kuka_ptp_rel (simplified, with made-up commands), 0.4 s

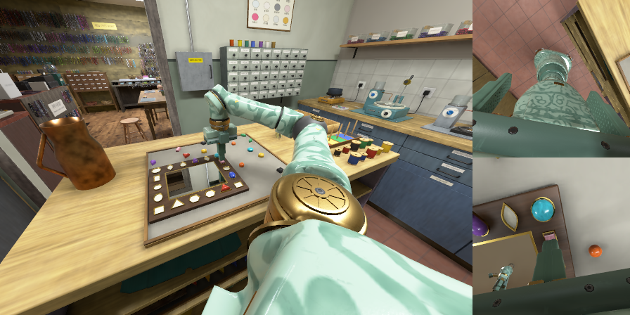R joints 98 95 -79 103 -134 129 5, 339 -541 1111, 0 0 -100, -67 -74 0, 0. L joints 148 23 -91 87 -95 141 -162, 336 90 1392, 0 0 -100, 0 -100 0, 110. Torso joints 367. Base. Head -68 32. Camera 90 -83 1427, 33 -79 -52, -92 -38 0

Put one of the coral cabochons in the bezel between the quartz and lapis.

R: PTP_REL {A1 -1.09, A2 -2.38, A3 4.20, A4 -11.33, A5 -6.24, A6 5.84, A7 -13.13}
R: GRIP(33.0)
L: PTP_REL {A1 -0.03, A2 0.05, A3 0.04, A4 0.09, A5 0.01, A6 -0.04, A7 0.08}
